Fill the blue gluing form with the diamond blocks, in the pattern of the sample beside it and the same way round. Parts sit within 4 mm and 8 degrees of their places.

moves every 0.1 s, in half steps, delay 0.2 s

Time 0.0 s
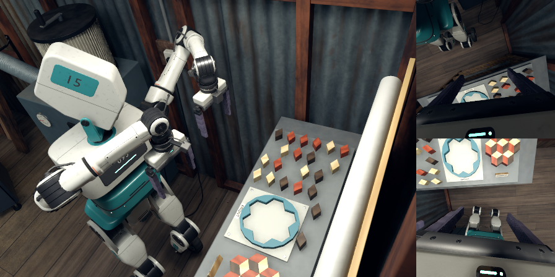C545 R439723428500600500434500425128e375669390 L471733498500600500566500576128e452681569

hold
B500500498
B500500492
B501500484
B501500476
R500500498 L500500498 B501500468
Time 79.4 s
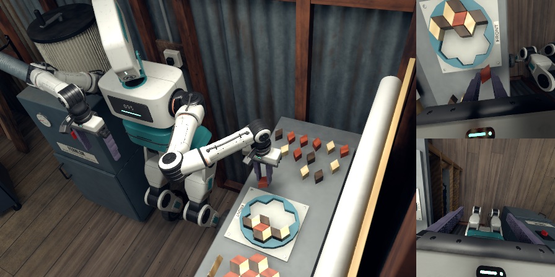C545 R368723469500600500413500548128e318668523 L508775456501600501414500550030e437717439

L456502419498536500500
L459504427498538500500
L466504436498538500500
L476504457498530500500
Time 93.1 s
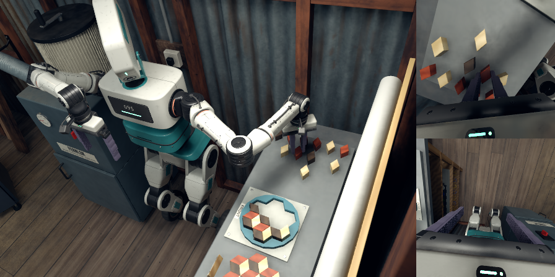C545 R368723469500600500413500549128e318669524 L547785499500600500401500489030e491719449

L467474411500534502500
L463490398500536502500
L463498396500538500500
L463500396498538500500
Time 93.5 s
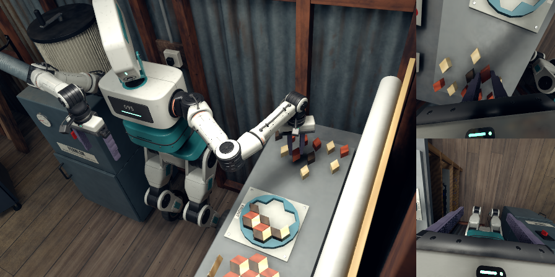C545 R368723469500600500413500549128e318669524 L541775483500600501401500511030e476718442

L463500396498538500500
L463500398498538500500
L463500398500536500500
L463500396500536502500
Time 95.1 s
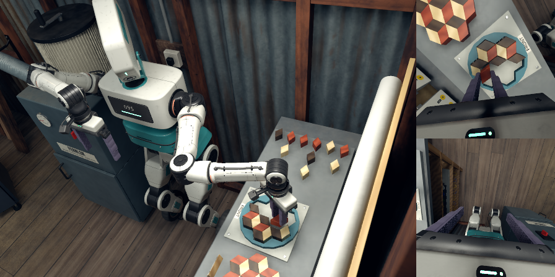C545 R368723469500600500413500549128e318669524 L517777417500600500448500586030e445720437

hold
L502510502
L502520502
L500526496
L497526492
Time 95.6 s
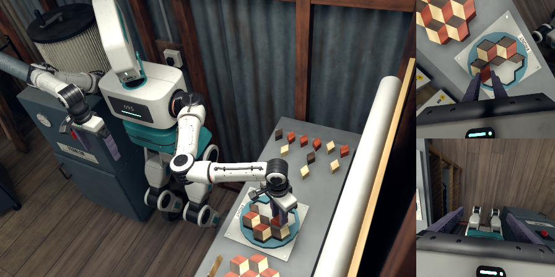C545 R368723469500600500413500549128e318669524 L517778417500600500448500586030e445720437

L495524495
L498518498
L500510500
L500506500500500500510
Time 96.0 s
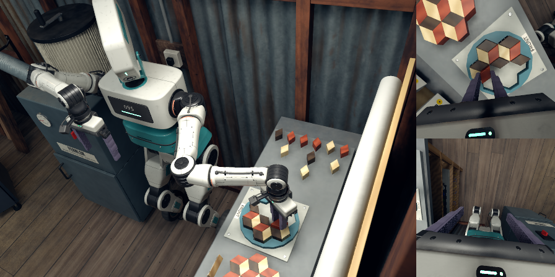C545 R368723469500600500413500549128e318669524 L516784416500600500448500586030e445723437

L500504500500500500506
hold
hold
hold
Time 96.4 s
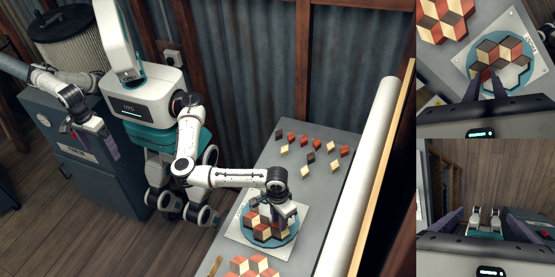C545 R368723469500600500413500549128e318669524 L517785416500600500448500586030e445724437

hold
hold
hold
L505488509500500500510
L513478523
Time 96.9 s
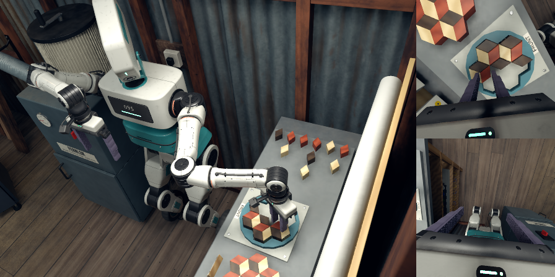C545 R368723469500600500413500549128e318669524 L516785416500600500448500586036e445724437

L526478547500498500500
L539486568500496500500e526488499
L546494581
L549498587500498500500
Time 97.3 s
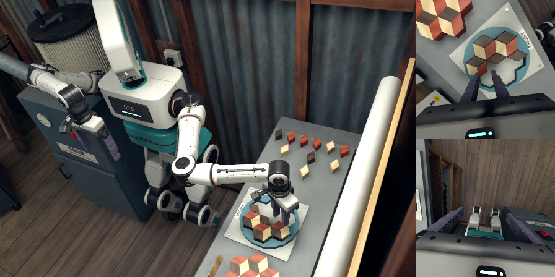C545 R368723469500600500413500549128e318669524 L520782421500600500448500585043e447723437

L549500589502496500500
L549500589502496500500
L549500589500496500500
L549500589
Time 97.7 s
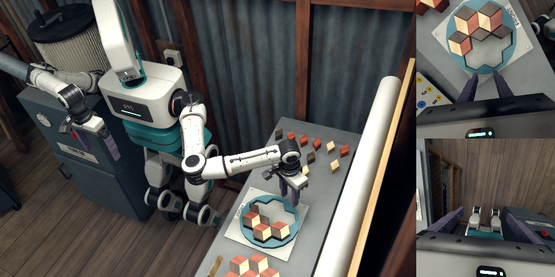C545 R368723469500600500413500548128e318669523 L530781440500600500446500584046e456722437

L549500589502496500500
L547502587
L542506577502498500500
L536508564500496500500
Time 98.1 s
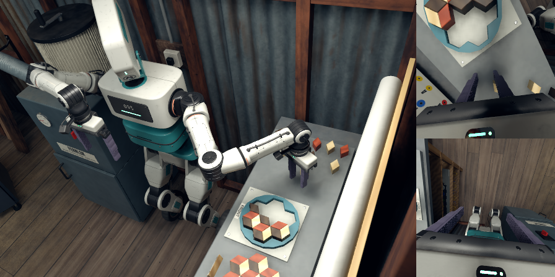C545 R368723469500600500413500549128e318669523 L541781460500600500443500582046e470722440

L525510541
L513510521
L505506507
hold
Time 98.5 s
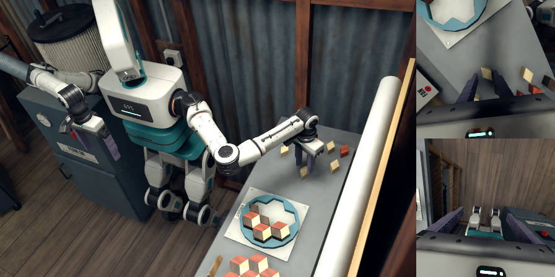C545 R368723469500600500413500549128e318669523 L549783474499600499442500581046e481722444

hold
L500500500
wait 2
L498514500
L498528500
